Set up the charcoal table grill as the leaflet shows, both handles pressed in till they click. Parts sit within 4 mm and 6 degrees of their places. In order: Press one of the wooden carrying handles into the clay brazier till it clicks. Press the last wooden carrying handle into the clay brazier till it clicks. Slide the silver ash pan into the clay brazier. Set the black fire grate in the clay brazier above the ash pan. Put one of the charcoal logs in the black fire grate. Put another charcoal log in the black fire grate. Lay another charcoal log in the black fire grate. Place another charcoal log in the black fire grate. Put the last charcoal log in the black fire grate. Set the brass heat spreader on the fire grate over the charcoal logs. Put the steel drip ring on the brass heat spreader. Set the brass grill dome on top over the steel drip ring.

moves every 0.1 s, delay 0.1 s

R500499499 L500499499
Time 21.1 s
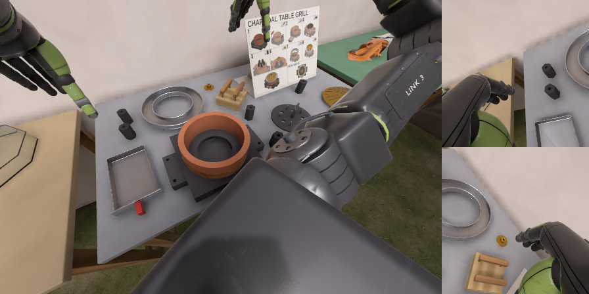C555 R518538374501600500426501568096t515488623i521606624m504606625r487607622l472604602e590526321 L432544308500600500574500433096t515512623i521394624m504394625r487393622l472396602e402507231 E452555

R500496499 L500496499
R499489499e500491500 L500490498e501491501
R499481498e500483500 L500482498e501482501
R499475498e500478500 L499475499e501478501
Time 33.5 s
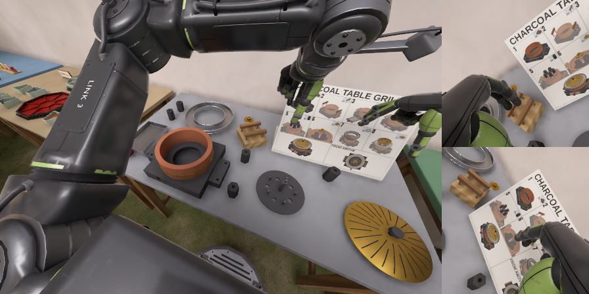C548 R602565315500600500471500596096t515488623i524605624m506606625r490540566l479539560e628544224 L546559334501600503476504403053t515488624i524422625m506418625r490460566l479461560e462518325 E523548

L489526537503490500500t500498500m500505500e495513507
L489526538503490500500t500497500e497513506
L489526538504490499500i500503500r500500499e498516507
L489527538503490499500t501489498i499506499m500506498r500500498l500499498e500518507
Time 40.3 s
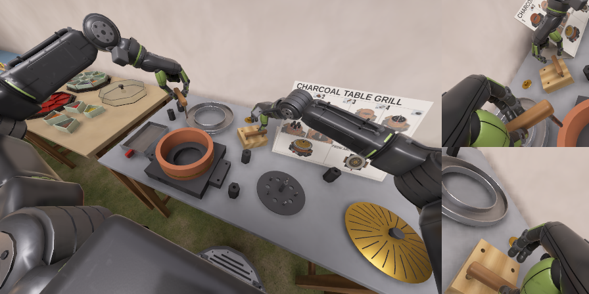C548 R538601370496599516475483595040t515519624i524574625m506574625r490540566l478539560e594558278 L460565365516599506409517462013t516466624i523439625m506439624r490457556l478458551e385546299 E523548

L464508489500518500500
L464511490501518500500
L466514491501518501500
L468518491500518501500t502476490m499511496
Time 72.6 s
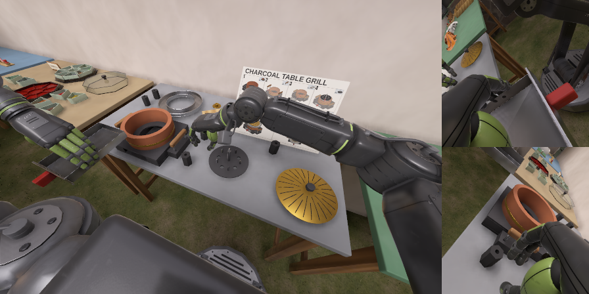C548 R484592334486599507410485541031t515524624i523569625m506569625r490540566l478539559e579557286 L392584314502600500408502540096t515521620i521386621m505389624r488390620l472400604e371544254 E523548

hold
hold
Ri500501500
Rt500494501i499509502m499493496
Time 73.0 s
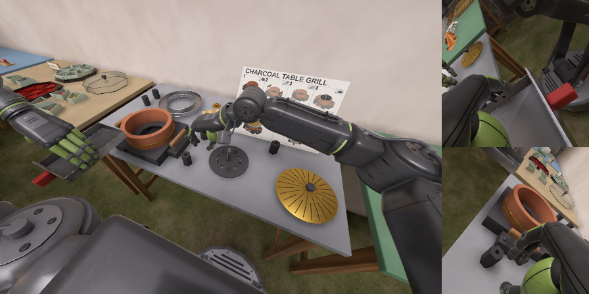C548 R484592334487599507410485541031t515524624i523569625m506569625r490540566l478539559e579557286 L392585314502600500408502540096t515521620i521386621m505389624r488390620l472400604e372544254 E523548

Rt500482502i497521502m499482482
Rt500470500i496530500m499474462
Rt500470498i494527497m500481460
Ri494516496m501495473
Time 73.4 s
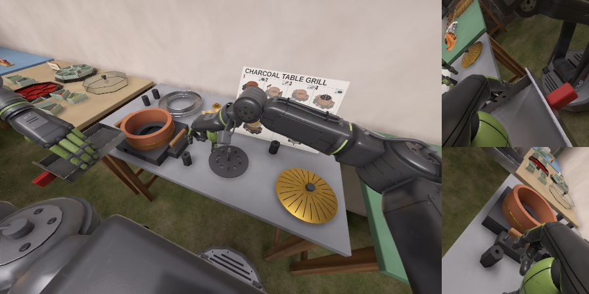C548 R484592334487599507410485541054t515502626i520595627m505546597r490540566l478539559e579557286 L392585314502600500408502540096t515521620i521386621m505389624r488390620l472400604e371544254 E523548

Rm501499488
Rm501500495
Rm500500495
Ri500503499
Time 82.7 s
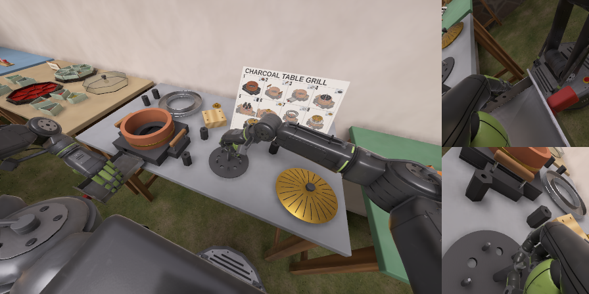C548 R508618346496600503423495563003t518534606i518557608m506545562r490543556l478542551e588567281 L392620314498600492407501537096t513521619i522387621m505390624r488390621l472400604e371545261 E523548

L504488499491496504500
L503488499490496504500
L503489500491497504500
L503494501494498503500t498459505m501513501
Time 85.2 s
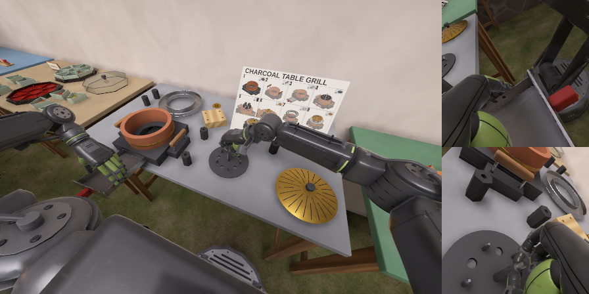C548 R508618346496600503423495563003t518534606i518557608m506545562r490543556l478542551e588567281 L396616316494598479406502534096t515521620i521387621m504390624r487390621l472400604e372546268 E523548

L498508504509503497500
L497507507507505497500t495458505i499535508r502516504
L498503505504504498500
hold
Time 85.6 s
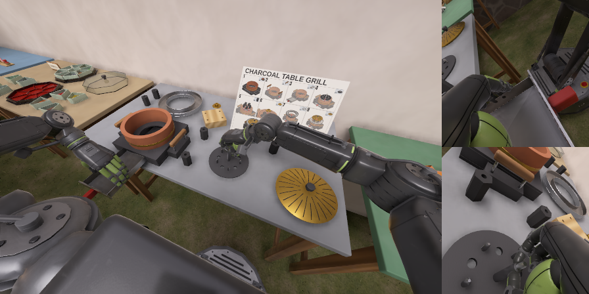C548 R508618346496600503423495563003t518534606i518557608m506545562r490543556l478542551e588567281 L395620319498599489408502540096t515521620i521387621m504390624r487390621l472400604e372547268 E523548

Ri503486491 L500498498
Rt500510495i502487492 L500498498501500500500
hold
Rt500512494i501486491 L501498500
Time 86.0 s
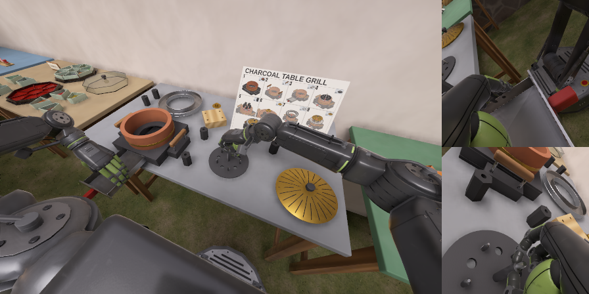C548 R508618346496600503423495563002t517534606i525556608m506545562r490543556l478542551e588567281 L395620319498599489408502540096t515521620i521387621m504390624r487390621l472400604e372546268 E523548

Rt501514492i496486490 L503498505
Rt503514493i496487491 L506498512501500500500
Ri500485489 L509499520502501500500
Rt507517490i502482487 L511499524502501499500
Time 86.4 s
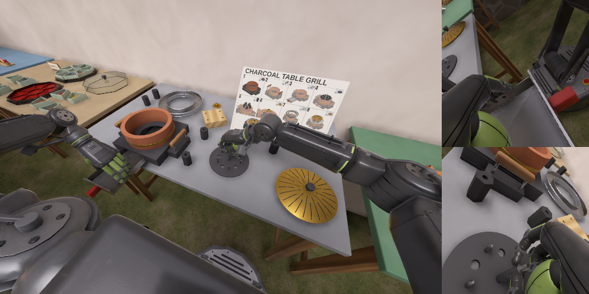C548 R508618345495600503423495563002t514534607i520557609m506545562r490543556l478542551e588567281 L397621325498600490409502540096t515521620i521389622m505391624r488391621l472400604e373548273 E523548

Rt507519488i503480485 L511499523502500499500
Rt508522486i504478483 L509500519503500499500
Rt508524483i505477480 L507500515504500499500
R501500499 L505500511504500499500
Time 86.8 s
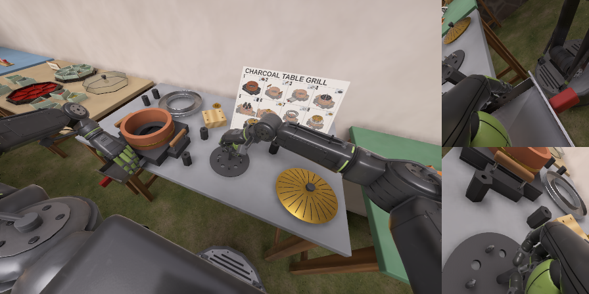C548 R508618345495600503423495563003t514534607i519557609m506546562r490543556l478542551e588567281 L401621333499600493409502541096t515521620i521389622m505391624r488391621l472400604e375550279 E523548

L504499506
hold
hold
hold
L501499499t497478505i499516505m500507501r501507502
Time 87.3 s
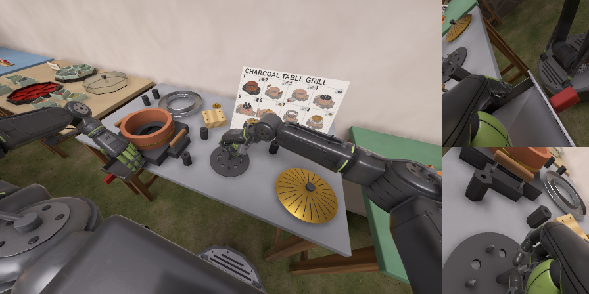C548 R508618346496600503423495563003t514534607i519557609m506546562r490543556l478542551e588567281 L402622335499600495409501541096t516521620i521389622m505391624r488391622l472400604e375551281 E523548

Lt500499500i500499500m500500501r500500501
Lt500502499i500498499m500498499r500498499l500498499
Lt499505497i500497498m500496497r500497498l500497498
L500499498500500499500t499507495i500490493m500492493r500486491l500487491
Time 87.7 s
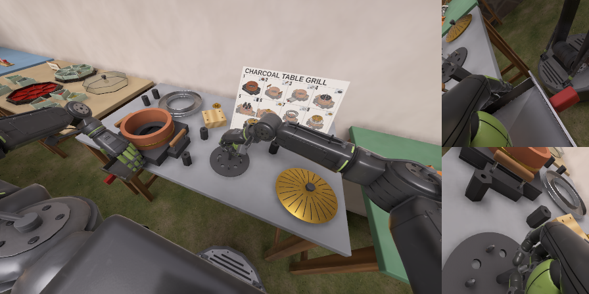C548 R508618346496600503423495563003t514534607i519557609m506546562r490543556l478542551e588567281 L402622335500600496409501541096t516524618i521387621m505388623r488389621l472398604e375551281 E523548

Lt501511490i500485488m500487490r500485489l499483487
Lt500506494i500491492m499490493r500490492
Lt499503497i500496495m499495497r500497496
Rt509524483 Lt498501499i500500499r500500499l499497497
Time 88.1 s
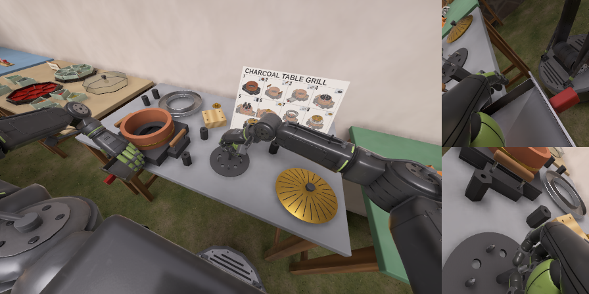C548 R508618346496600503423495563003t514534607i519557609m506546562r490543556l478542551e588567281 L402622335500600496409502541096t516531612i521377613m504377614r488376611l472382592e375551281 E523548

hold
Lt500499501l500499499
hold
hold
hold
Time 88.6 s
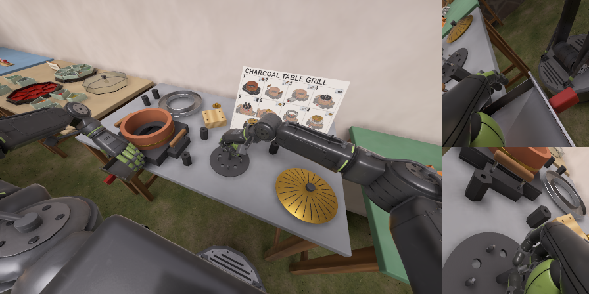C548 R508618346496600503423495563003t516534607i519557609m506546562r490543556l478542551e588567281 L402622335500600496409502541096t515530613i521377613m504377614r488376610l471381590e375551280 E523548

L500494499
L500488499
L501482498
L500478497501501500500
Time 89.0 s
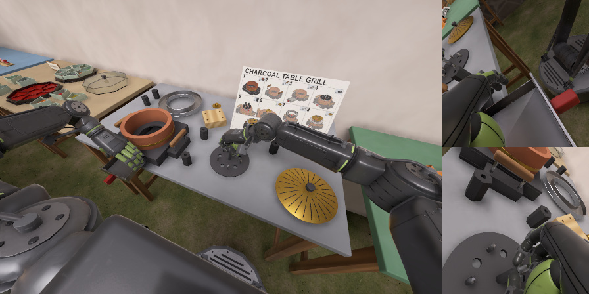C548 R508618346496600503423495563003t516534607i519557609m506546562r490543556l478542551e588567281 L402619335500600496409502541096t515530613i521377613m504377614r488376610l471380590e375550279 E523548

L497480491502501499500
L493487481504502498500e494497478
L488493472506503498500e493496468
L485498466507503498500e494494462
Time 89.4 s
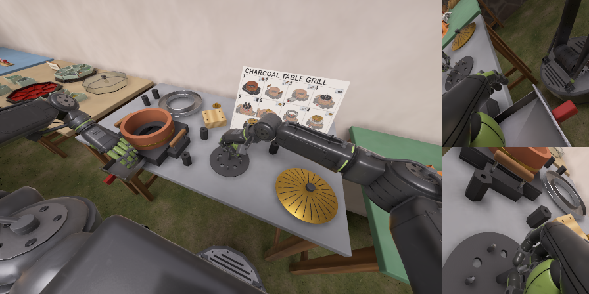C548 R508618346496600503423495563003t517534607i519557609m506546562r490543556l478542551e588567281 L399612330502600501410502543096t515530613i521377613m504377614r488376610l471380590e372548269 E523548

Re499497501 L486500468507503497500e495495464
L490499476505503498500
L495499486503502499500
hold
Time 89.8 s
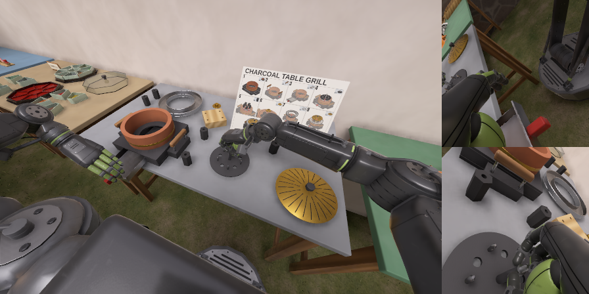C548 R508618346496600503423495563003t517534607i519557609m506545562r490543556l478542551e588567281 L394612319505599509412500547096t515530613i521377613m504377614r488376610l471380590e371547257 E523548

hold
hold
hold
Lt500499500i500501501
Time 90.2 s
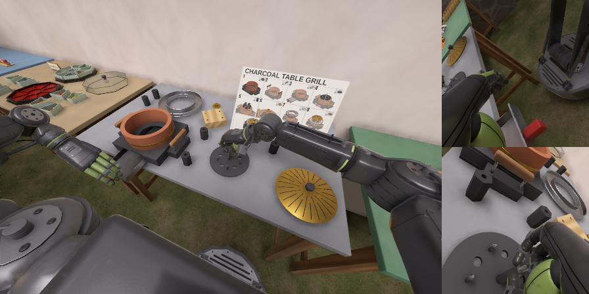C548 R508618346496600503423495563003t517534607i519557609m506545562r490543556l478542551e588567281 L393612318506599510412500547096t515530613i521377613m504377614r488376610l471380590e371547257 E523548

Lt500496503i501505504m501502502r500509504l500501501
Lt501490507i502511509m501508506r499541506l501521514
Lt500486509i502514510m502513509r501576482l505558512
Lt500486508i501514508m502514509r502571458l507576485
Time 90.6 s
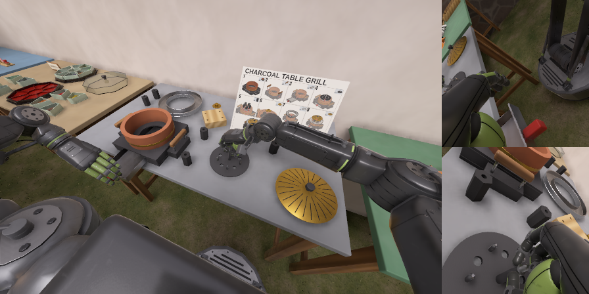C548 R508618346496600503423495563003t518534607i519557609m506545562r490543556l478542551e588567281 L394612318506599509412500547096t516524617i523383619m505381618r487402617l472392599e371547257 E523548

Lt500491504m501510506r503541452l506557456
Lt500495502r501510472l503524460
Lr501501490l501503480
Lr500500497l501500495
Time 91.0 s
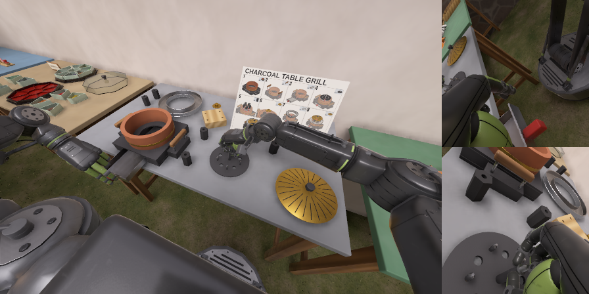C548 R508618346496600503423495563003t518534607i519557609m506545562r490543556l478542551e588567281 L394612318506599509412500547096t515513623i523395625m506393625r490460569l478461564e371547257 E523548

Lt500488502i501512501m500512500r500500498l500500497
L500497499r500500498
Rt499519488i504481486 Lt500487501i500511500m500511500
L501498499t500497501i500498500m500501500
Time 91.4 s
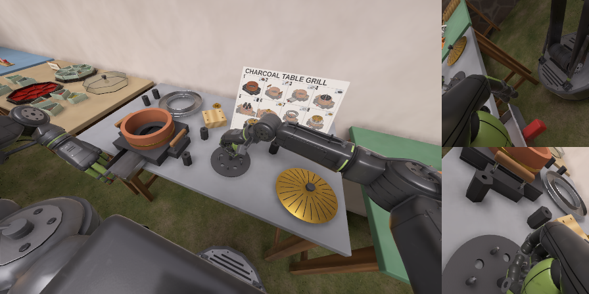C548 R508618346496600503423495563000t522541603i520551605m506546561r490543556l478542551e588567281 L393612318506599509412500547081t515502625i524407626m506404626r490460566l478461560e371547257 E523548

Rt499519487 L501500499t500482501i499506501m500509500r500500498l501499498
Rt500521485i505479483 L501501499t500499499i500503499m500504499r500501500l501500500
Lt500503498i500501499m500504499r500500501
Lt500506498i500500499r500500501
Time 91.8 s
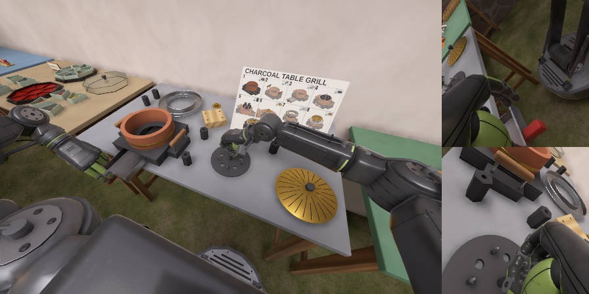C548 R508618346496600503423495563000t522541605i519550607m506546562r490543556l478542551e588567281 L393612318506599510412500547066t515492625i523411626m506411625r490460565l479461559e371547257 E523548

Rt500522483i505479482 Lt500489500i500505500m500507500r500499499l500500499
Lt501472498i499514500m500514499r500500497l500500497
Lt500501500i500499500m500499500r500500501l500499500
L501503500r500500501l500500501
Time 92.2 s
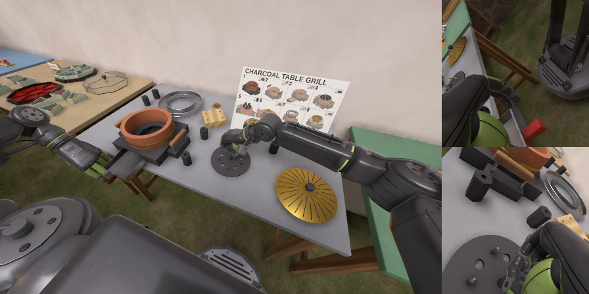C548 R508618346496600503423495563000t522541605i519550607m506546562r490543556l478542551e588567281 L393612318506599509412500547046t516480624i523418625m506419624r490460564l479461558e371547257 E523548

L501511500i501492500
L501517499
L502522500
L503520503
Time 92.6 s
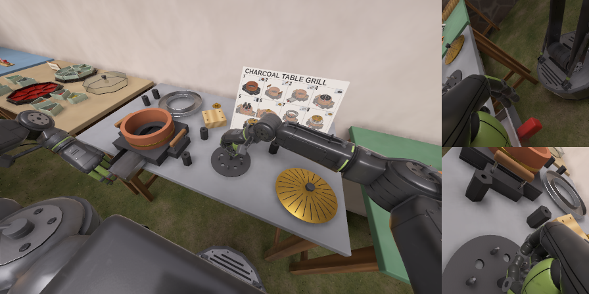C548 R508618346496600503423495563000t522541605i519550607m506546561r490543556l478542551e588567281 L394618318506599509412501548070t515495624i524411626m506411625r490460566l478461559e371547259 E523548

Rt500522483 L504512507
L506505512501500499500
L508501516503499498500
L510498521506499497500m500500501
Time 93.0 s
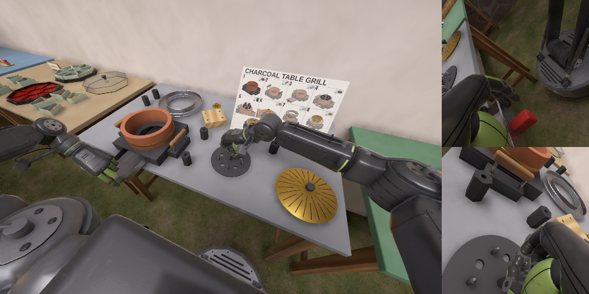C548 R508618346496600503423495563000t522542605i519550607m506546562r490543556l478542551e588567281 L395624322507599510412501548070t517496624i524411626m507411625r490460566l478461559e371549264 E523548

L512498525508500496500t498500500m499500501
Rt500521484i505480483m501500500r500500499l500501499 L512498527509500496500
Rt499516488i504484487m500501498r500501498l500501498 L512498527509499496500t497501500
Rt498512492i503488491 L512498525508500496500t497501500m499501500
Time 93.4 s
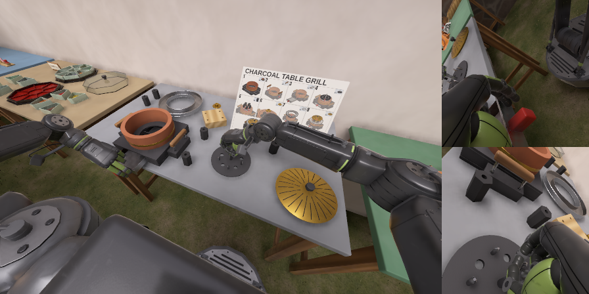C548 R508618346496600503423495563000t522542605i519550607m507546561r490543556l478542550e588567281 L400623333513597521412501547070t517495625i524411626m507410625r490460566l478461559e372551269 E523548

Rt498507494i502493494m500501498r500501498l500501498 L510497521508500497500m499501500
Rt497502497i501497497m500501498r500501498 L508497517506500498500
Rt496498500i500501500m500499500r500501499 L506498512
Rt496498500i500501500m500498503r500499502l501498503 L505499508
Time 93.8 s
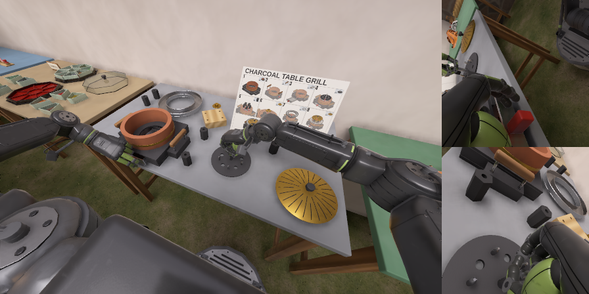C548 R508618346496600503423495563000t521541605i519551607m507547559r490544553l477543548e588567281 L404623342517594530412501547071t515496625i524411626m506411625r490460566l478461559e373552273 E523548

Rt497498500m500498506r500498504l501498504 L504498507
Rt499503498i501496497m500498507r500498505l501498505 L503498505
Rt501513491i503488490r500499504
Rt503521484i505481484m500500503r500500501 L502499502
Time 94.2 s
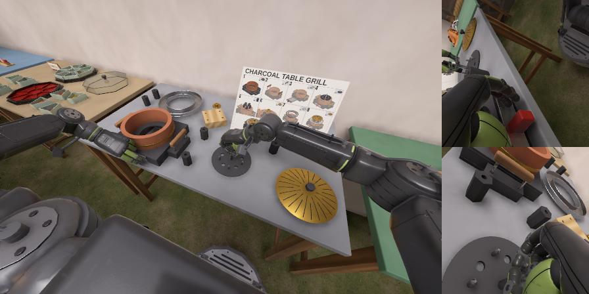C548 R508618346496600503423494563000t519539604i520551607m507544563r490542558l478541553e588566281 L405623345517594530412501548070t516496625i524411626m507411625r490460566l478461559e374552276 E523548

Rt502518487i504484487m500501499r500501497l500501498
Rt501513491i503488491m500501498r500501497 Lt497500499m498500500
Rt500509494i502491494m500501497
Rt499504497i501495497r500501498l500501498 L501499500
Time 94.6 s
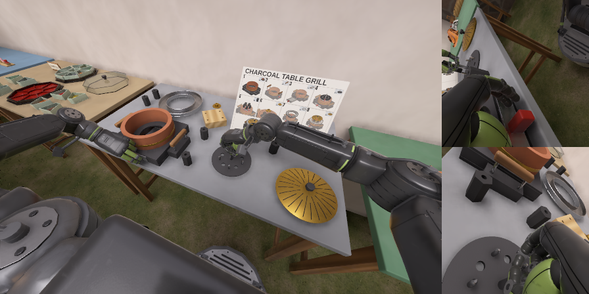C548 R508618346496600503423495563000t519540604i519551606m507545562r490543556l478542551e588567281 L405623345517594530412501548071t516496624i524411626m507410625r490460566l478461559e374552276 E523548

Rt499500500i501500500m500501498r500501498 L500499496
Rt499499501i500501501m500500501r499501499l500500499 L499499493t497500500m498501500
Rm500499504r500499502l501499502 L498498491
Rt499503498i500496498m500498506r500498504l501498504 L498498492t501500501m501500500
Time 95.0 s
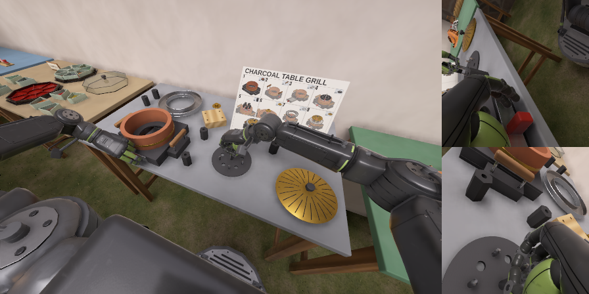C548 R508618346496600503423495563000t519539605i520552607m507546561r490543555l478542550e588567281 L405623343517594530412500547070t513496624i524411626m505411625r490460566l478461559e373551273 E523548

Rt501513492i503487491 L499499495
Rt503521484i505481483m500499503l501499501 L499495497
Rt502518488i504484487m500501499r500501498l500501498 L500486498t501500500
Rt502513491i503489491m500501498l500501498 L502474499499498500500
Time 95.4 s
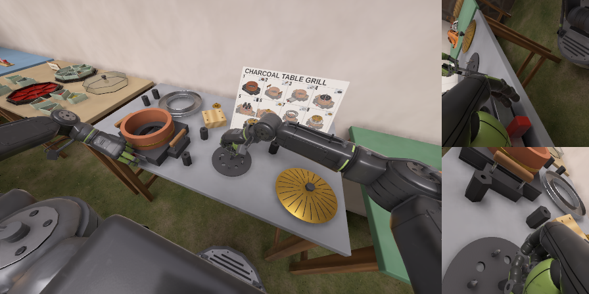C548 R508618346496600503423494563000t519541604i520550606m507544563r490542558l479541553e588566281 L404620342517594530412500547070t515496625i524411626m506411625r490460566l478461559e372551271 E523548

Rt501508495i502493495m500501497l500501498 L506462500497495500500
Rt500503498i501497498r500501498l500501498 L513454500496492500500
Rt499498500i500502500m500501498r499501498 L523453500496490500500e499502496
Rt499497501i500503501m500500501 L530457501495490499500
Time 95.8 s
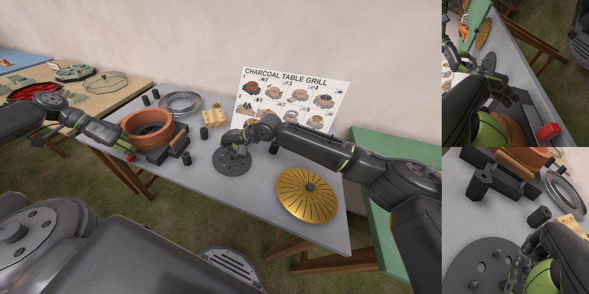C548 R508618346496600503423495563000t519540604i520551606m507546560r490543555l478542550e588567281 L410602342513595527407502537070t515496625i524411626m506411625r490460566l478461559e372551268 E523548

Rm500499504r500499502l501499502 L533465502495491499500
Rm500498506r500499504l501498503 L530478502496493499500
Rt501509495i502491494m500498506r500499504l501498504 L521492502498496499500
Rt503518488i504483487m500499504 L511499500499498500500
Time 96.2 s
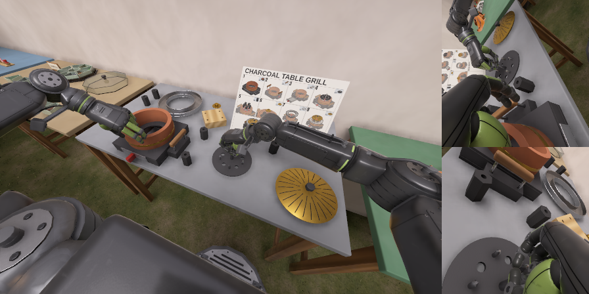C548 R508618346496600503423494563000t518539604i519552606m507544563r490542558l478541553e588566281 L422592343511597523404505527070t515496625i524410626m506411625r490460566l478461559e372551271 E523548

Rt503522484i505480484m500500502r500500499l500501500 L505500499
Rt503518488i504485489m500501498r500501497l500501498
Rt502513491i503489492
Rt501509494i502492495m500501497r500501498l500501498 L500499499
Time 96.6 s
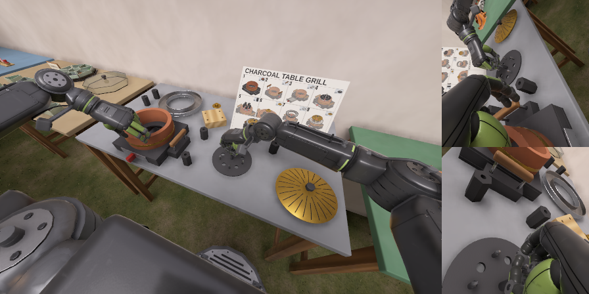C548 R508618346496600503423495563000t518540604i520551605m507545562r490543557l478541552e588566281 L423592343511597523404505526070t515496625i524411626m506411625r490460566l478461559e372551271 E523548

Rt500504497i501497498m500501498r500501498l500501498 Li499499500m500501500
Rt499499500i500501501m500501498r500501498 Lt500504500i498495500m499513497
Rt499498500i500503501m500500501 Lt500510500i495489500m499534482
Rt500498500m500499504r500499502l501499502 Lt500514499i493486499m499541463
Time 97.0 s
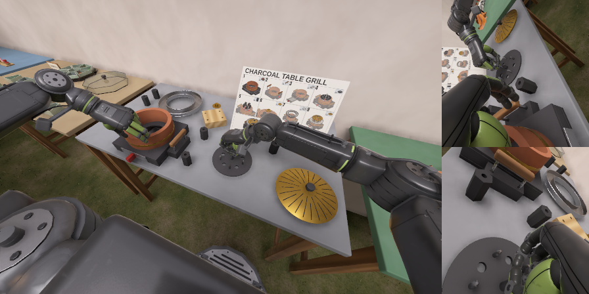C548 R508618346496600503423495563000t518539604i520552606m507546560r490544555l478542550e588567281 L423592343511597523404505526070t515500625i522405626m506426621r490460566l478461559e372551271 E523548

Ri500501501m500498505r500498503l501499503 Lt500512498i493490498m500531458
Rt500500501i500499500m500499505r500498504l501499503 Li498495498m500512470
Rt500501500i500498500m500499505r500499503l501499502 Li498498499m501503488
Rt500502501i500498500l501499502 Lm501501494
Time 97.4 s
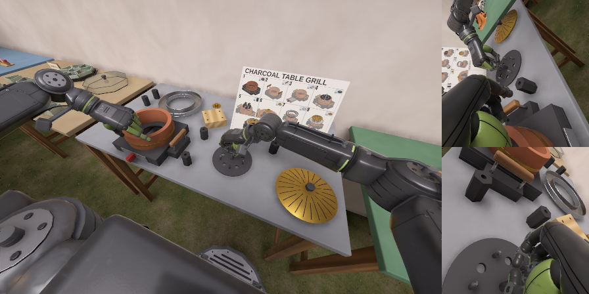C548 R508618346496600503423494563000t518538605i520553607m507544564r490542558l478541553e588566281 L423592343511597523404505526070t515511623i516396624m505456579r490460566l478461559e372551271 E523548

Rt500502500i500498500 Li499498499m501501496
Rt500507497i501494497m499500503r500500501
Rt502516490i503486490
Rt503517489i504485488m500500498r500501498l500501498
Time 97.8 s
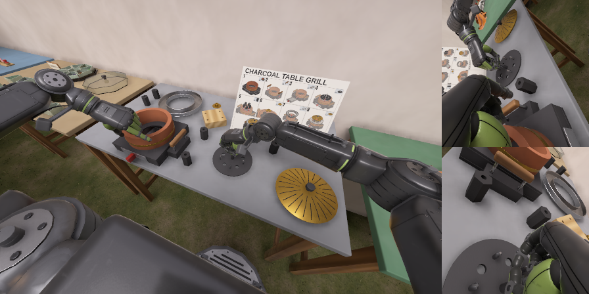C548 R508618346496600503423495563000t518540605i520551607m506544567r490541560l479540555e588566281 L423592344511597523404505526070t515512623i515398625m506457575r490460566l478461559e373551271 E523548

Rt502512493i502488492m500500497
Rt502508495i502492495m500500497r500501497
Rt501502498i501498499m500500497r499501497l500501498
Rt500499500i500501501 L501498498500499500500t500499501i500501500
